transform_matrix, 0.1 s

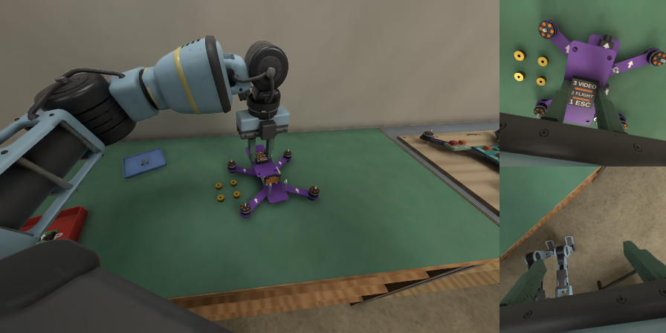R 366 -339 205, 0 0 -100, 0 -100 0, 110. L 551 112 99, 0 -1 -100, 58 -81 0, 34. Base. Head 19 44. Camera 217 27 383, 68 24 -69, 33 -95 0
right matrix: 1.000 0.000 0.000 0.366 0.000 -1.000 -0.001 -0.339 0.000 0.001 -1.000 0.205; gripper: 0.110
left matrix: 0.815 0.580 -0.002 0.551 0.580 -0.815 -0.006 0.112 -0.005 0.003 -1.000 0.099; gripper: 0.034
base: 0.000 0.000 0.000
head: 0.332 0.761

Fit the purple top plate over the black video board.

right matrix: 1.000 0.000 0.000 0.366 0.000 -1.000 0.000 -0.339 0.000 0.000 -1.000 0.205
left matrix: 0.815 0.580 -0.001 0.549 0.580 -0.815 -0.008 0.085 -0.006 0.006 -1.000 0.096; gripper: 0.032
